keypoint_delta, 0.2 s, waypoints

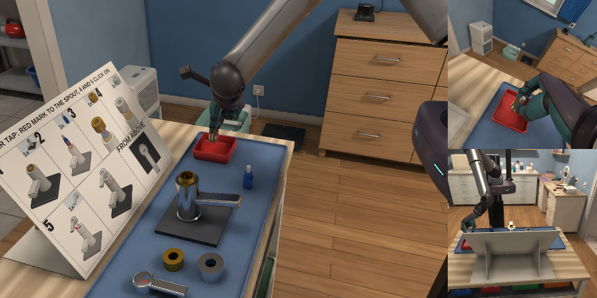R -23 520 885, -25 96 11, 30 -3 95, 10, tips 15 32 124, 23 56 125, 6 57 125, -10 43 56, -22 42 51. Base. Camera 614, 0 56 83, 100 0 0

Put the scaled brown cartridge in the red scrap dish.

R500503498503500510497501490t501510497i499495498m500494497r500500500l500500500 B500500500
